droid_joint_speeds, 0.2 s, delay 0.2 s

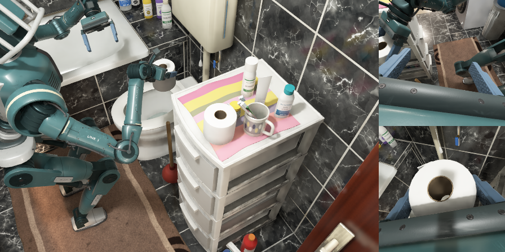R joints 47 31 -41 112 -141 71 22, 563 -78 872, 69 43 -59, 53 -85 0, 100. L joints 49 40 -24 118 -68 84 -47, 367 77 979, -12 -86 -49, -93 27 -25, 110. Torso joints 247. Camera 147 -1082 1844, 29 55 -78, 88 -48 -1

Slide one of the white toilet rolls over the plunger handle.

[0.00, 0.01, 0.00, 0.00, 0.00, -0.01, 0.00, 0.10, 0.00, 0.00, 0.00, 0.00, 0.00, 0.00, 0.00, 0.00, -0.085]
